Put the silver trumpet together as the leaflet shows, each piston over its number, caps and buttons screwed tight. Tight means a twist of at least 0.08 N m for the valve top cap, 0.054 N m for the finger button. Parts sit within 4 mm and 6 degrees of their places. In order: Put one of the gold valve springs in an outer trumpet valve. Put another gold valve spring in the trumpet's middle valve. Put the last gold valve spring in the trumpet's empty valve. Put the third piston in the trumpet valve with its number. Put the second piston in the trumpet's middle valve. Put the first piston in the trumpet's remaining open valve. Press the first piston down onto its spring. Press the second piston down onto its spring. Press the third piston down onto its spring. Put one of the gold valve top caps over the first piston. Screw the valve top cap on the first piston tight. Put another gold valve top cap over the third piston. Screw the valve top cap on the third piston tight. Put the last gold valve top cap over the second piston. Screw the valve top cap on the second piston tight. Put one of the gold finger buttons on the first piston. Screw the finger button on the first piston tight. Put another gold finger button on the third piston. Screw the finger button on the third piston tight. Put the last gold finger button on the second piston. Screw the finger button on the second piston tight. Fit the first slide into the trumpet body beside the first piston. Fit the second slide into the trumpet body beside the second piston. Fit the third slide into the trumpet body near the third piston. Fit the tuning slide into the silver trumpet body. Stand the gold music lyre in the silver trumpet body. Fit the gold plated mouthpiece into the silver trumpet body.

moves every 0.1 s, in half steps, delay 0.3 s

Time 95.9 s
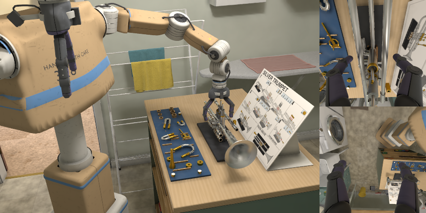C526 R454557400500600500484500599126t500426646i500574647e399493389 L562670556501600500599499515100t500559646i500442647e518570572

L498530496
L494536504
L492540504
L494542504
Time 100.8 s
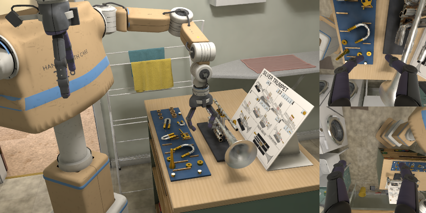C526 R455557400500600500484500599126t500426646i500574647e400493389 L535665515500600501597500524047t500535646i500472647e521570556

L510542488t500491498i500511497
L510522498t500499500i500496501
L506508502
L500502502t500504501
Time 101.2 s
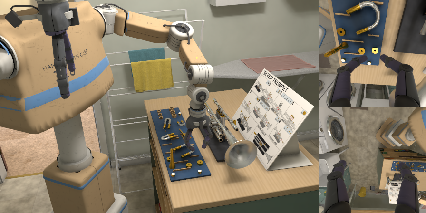C526 R454557399500600500484500599126t500426646i500574647e400493389 L533681506500600501596500529027t500524646i500480645e518579546

L498500502
hold
hold
hold
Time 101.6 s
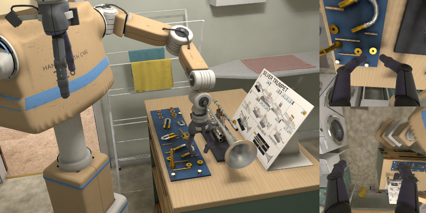C526 R454557400500600500484500599126t500426646i500574647e399493389 L534682506500600501596499529032t500525646i500476646e518580546

hold
hold
hold
L498498502
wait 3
L498514502
L500530504498500502500
L500540504
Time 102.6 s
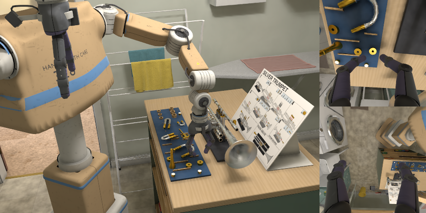C526 R454557399500600500484500599126t500426646i500574647e400493389 L535682506500600501596499529033t500525646i500476646e518580546

L498538502
L498528500
L498520500t500495500i500504500
L498510500
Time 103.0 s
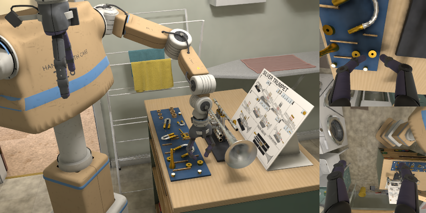C526 R454557399500600500484500599126t500426646i500574647e400493389 L535690507499600500596501529033t500525646i500476646e516585543

L498506502t500495500i500504500
Lt500501500i500504500
L496500502t500494498i500508498
Lt500493497i500509497
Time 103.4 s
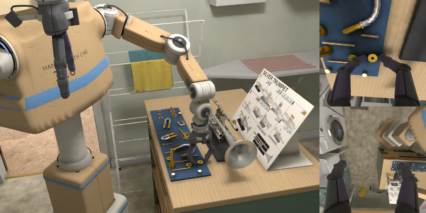C526 R454557399500600500484500599126t500426646i500574647e400493389 L535694507499600500596501529027t500522646i500479646e515587542

Lt500492497i500509497
Lt500491497i500509497
L496496502t500490497i500509497
L496482502t500489497i500510497
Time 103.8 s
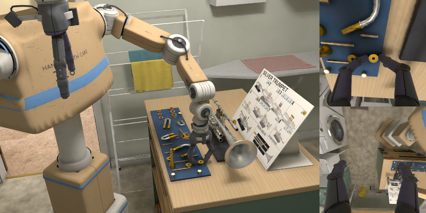C526 R455557399500600500484500599126t500426646i500574647e400493389 L535694507499600500596500529020t500521645i500484645e515587542

L496466502500498500500i500511497
L502452510500492500500t500489496i500514495
L508444520500484500500t500489496i500517493
L519432540500480500500t500488496i500519493
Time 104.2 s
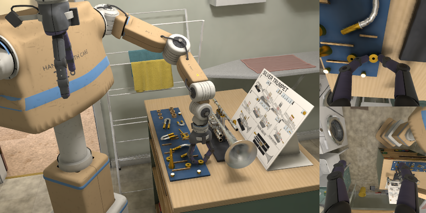C526 R454557399500600500484500599126t500426646i500574647e399493389 L535692507500600500596500529018t500518645i500484645e516585544

L529422558500476500500t500487495i500519492
L533420569500474502500
L535422575500474502500t500487496i500517493
L537422579500474500500
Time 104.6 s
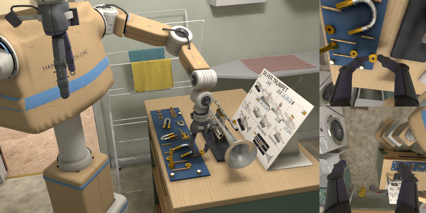C526 R454557399500600500484500599126t500426646i500574647e400493389 L538679513500600500592500540017t500518645i500484645e519577555

L537426579500476500500t500488496
L539430577502476502500
L541430581502474502500e495456534
L539436577500474500500e496446528
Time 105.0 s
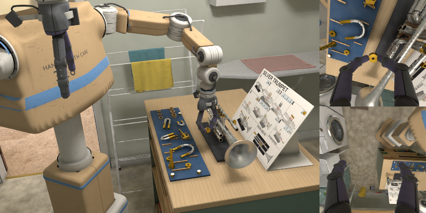C526 R454557400500600500484500599126t500426646i500574647e399493389 L546663529500600499582500557017t500518646i500484645e519567570

L537442577500472500500e494452522
L533456569502474500500e498468510
L525472558502476500500e500480504
L517488536502480500500e504490496
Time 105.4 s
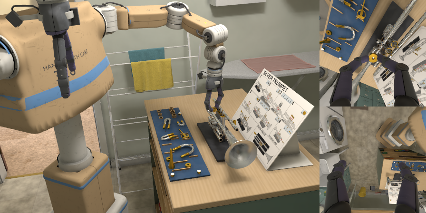C526 R455557400500600500484500599126t500426646i500574647e400493389 L556649546500600499569501572017t500518646i500484645e517557578

L508500518502486500500
L502504506
L498502502500498498500
hold
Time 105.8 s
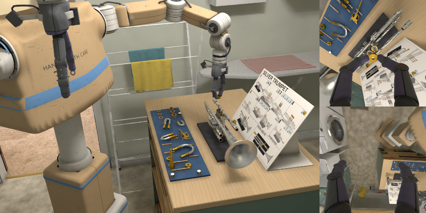C526 R455557400500600500484500599126t500426646i500574647e400493389 L561645557499600500556501583017t500518646i500484645e517554578

hold
hold
hold
hold
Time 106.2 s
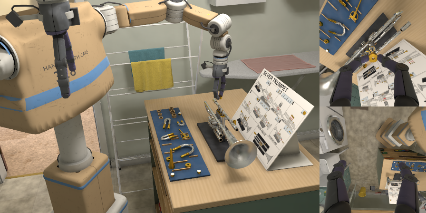C526 R454557400500600500484500599126t500426646i500574647e400493389 L562646558500600499555501584017t500518646i500484645e517555579

hold
hold
L494496498
hold
L496496498
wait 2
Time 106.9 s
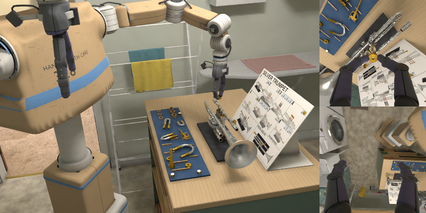C526 R455557400500600500484500599126t500426646i500574647e400493389 L562646558500600500555500584017t500518646i500484645e516555579

L494510496502500498500
L492524494502500496500
L492530494
L494526498500500498500
L496520500
L496514500
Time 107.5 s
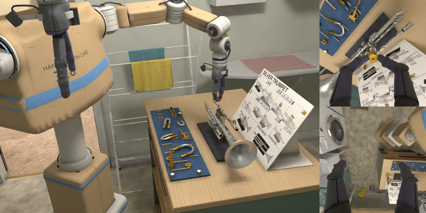C526 R455557400500600500484500599126t500426646i500574647e400493389 L561650557501600500555499584017t500518646i500484645e517557579

L496510498
L496506498
L496502498
L496500498
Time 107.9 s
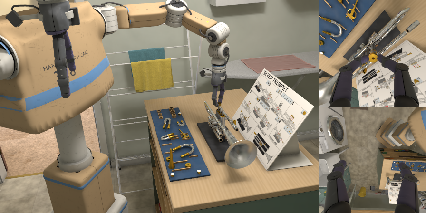C526 R455557400500600500484500599126t500426646i500574647e400493389 L561655557502600500555499584017t500518646i500484645e517559578

hold
L496498500
hold
hold
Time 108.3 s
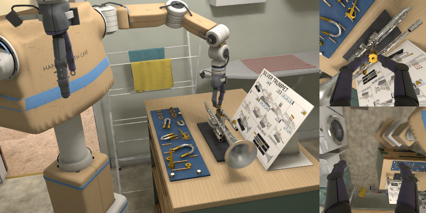C526 R455557400500600500484500599126t500426646i500574647e400493389 L561656557502600500555499584017t500518646i500484645e517560578

L498504500i500515494
L498510500
L498512500t500489496i500514495
L498508500t500490496
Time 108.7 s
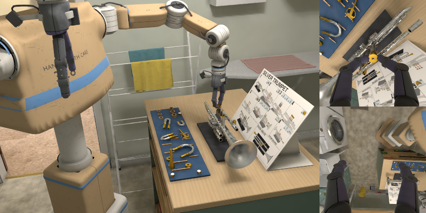C526 R455557400500600500484500599126t500426646i500574647e400493389 L561656557502600500555499584017t500518646i500484645e517560578

L496506500
L496506498
L498502498500504502500
L500498498500514504500t500491497
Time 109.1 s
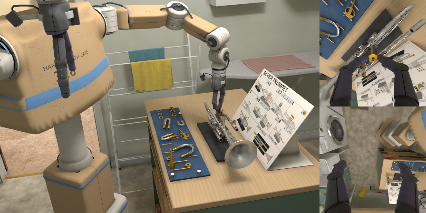C526 R455557400500600500484500599126t500426646i500574647e400493389 L561659557502600500555499584018t500518646i500484646e517562577

L500498498500550502500i500513495
L498496498500586500500
L498496498500604500500
L498498498500608500500
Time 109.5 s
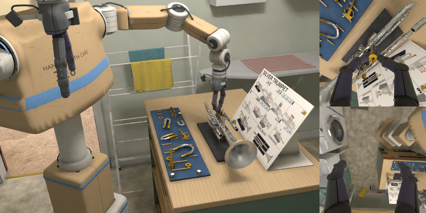C526 R454557400500600500484500599126t500426646i500574647e400493389 L561660557500600500568500574017t500518646i500484646e518562575

L498496498500608498500e504498496
L498496498500610498500
L498498498500608500500e502502494
R496500498 L496496496500602500500t500494497i500510496e502506498
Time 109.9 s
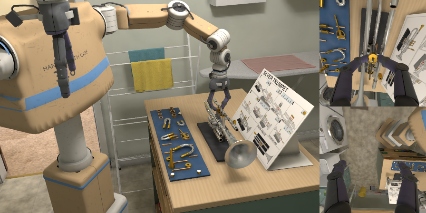C526 R455557400500600500484500599126t500426646i500574647e400493389 L561660557500600501600500504018t500518646i500484646e518560575

L496496496500566500500t500498499i500504499
L496498498500524500500t500501500i500499500
L496496498500466500500t500503500i500497500
L496496498500418500500t500503500
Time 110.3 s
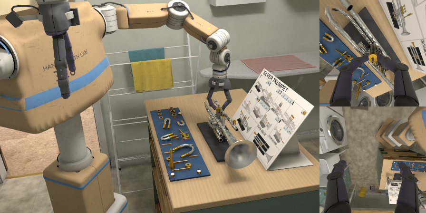C526 R455557400500600500484500599126t500426646i500574647e400493389 L562660557500600500580500441018t500518645i500483646e518560575

L496496500500394498500
L496498500500394500500
L496496500500394500500t500501500
L496496500500390500500
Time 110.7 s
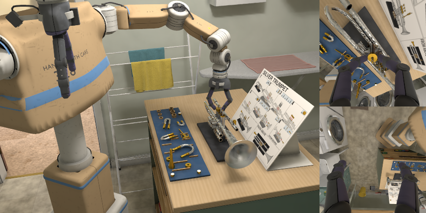C526 R455557400500600500484500599126t500426646i500574647e400493389 L562660557500600500597500474024t500521646i500480646e518562575

L494496500500392500500i500499500
L496496498500398500500
L496496498500428500500i500499501
L496498498500462500500t500496501i500503501
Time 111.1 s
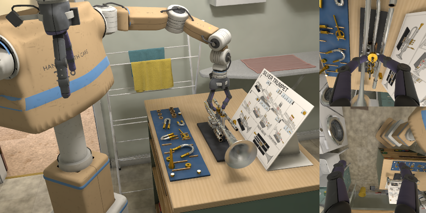C526 R455557400500600500484500599126t500426646i500574647e400493389 L561660557500600500581500559025t500522646i500480646e517566576

L496498500500490500500
L496496500500512500500t500499500i500501500
L496496498500550500500t500495498i500509497
L496496498502588500500t500492496i500513495
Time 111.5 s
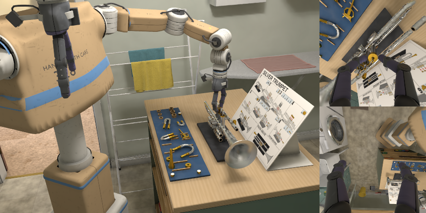C526 R455557400500600500484500599126t500426646i500574647e400493389 L562660557500600500555500583023t500520646i500480647e517567576

L496496498500604500500t500489496i500517494
L496496498500606500500t500487495i500518493
L496494498500606498500i500518493
L496494500500608498500e506480496
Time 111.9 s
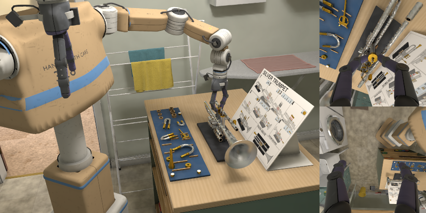C526 R455557400500600500484500599126t500426646i500574647e400493389 L561660557500600501586500550018t500518645i500483646e517566575

L496494500500608500500t500488496i500517494
L496494498500600500500t500491497i500513495
L496496498500566500500t500497499i500504499
L496496498500522500500t500501500i500499500
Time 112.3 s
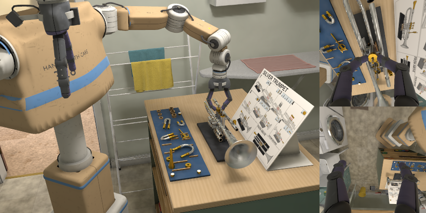C526 R455557400500600500484500599126t500426646i500574647e400493389 L561660557500600501593500464017t500518645i500484646e518562575

L496496498500466500500t500503500i500497500
L496496498500418500500
L496496500500396500500
L496496500500392500500
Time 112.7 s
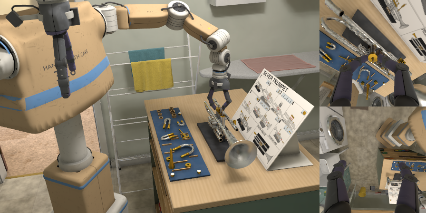C526 R455557400500600500484500599126t500426646i500574647e400493389 L561660557500600500581500442021t500519646i500482647e518561575

L496496500500394500500i500499500
L496496500502392500500t500501500
L498496500502392500500i500498500
L496498498500400500500t500501500
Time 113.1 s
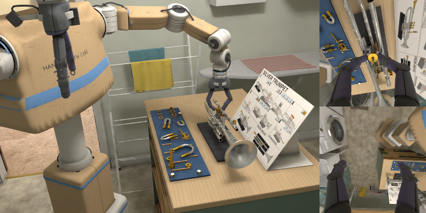C526 R455557400500600500484500599126t500426646i500574647e400493389 L561660557500600500599500513024t500521646i500480646e517565576

L496498500500430500500
L496496500500464500500t500496500i500505500
Lt500493498i500510497
L496496498500510498500t500497500i500504500
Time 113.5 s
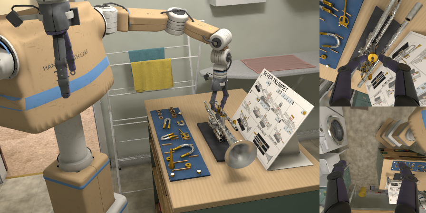C526 R455557400500600500484500599126t500426646i500574647e400493389 L562660557499600500563500578027t500522646i500479646e517568575

L496496498500550498500t500494498i500509497
L496496498500588500500t500487495i500519492e504486492
L496496498500604500500t500483493i500526488
L496496498500608500500i500522490
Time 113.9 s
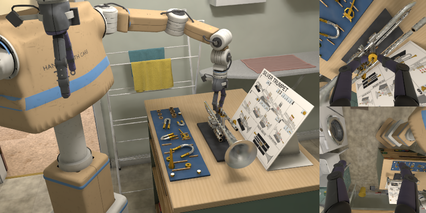C526 R455557400500600500484500599126t500426646i500574647e400493389 L562660557500600500562500578020t500519646i500482646e517567576

L496496500500606500500
L496494500500608500500t500486494i500520491
L496494498500606498500t500487495i500519492
L496496498500598498500i500518493
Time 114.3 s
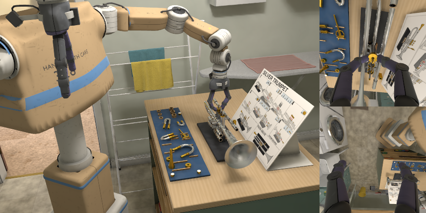C526 R455557400500600500484500599126t500426646i500574647e400493389 L561660557500600501600500503017t500517645i500484645e518564575

L496496498500564500500t500488495e504486488
Li500517493
L496496498500504500500t500488496
Lt500489496
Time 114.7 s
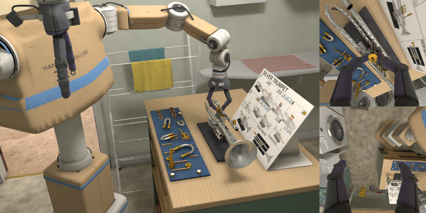C526 R455557400500600500484500599126t500426646i500574647e400493389 L561660557500600500581500441017t500517645i500484646e518561575

Li500516494
Lt500492497i500512496
L496496498500504500500t500497499i500504499
L496496498500500500500t500501500i500499500
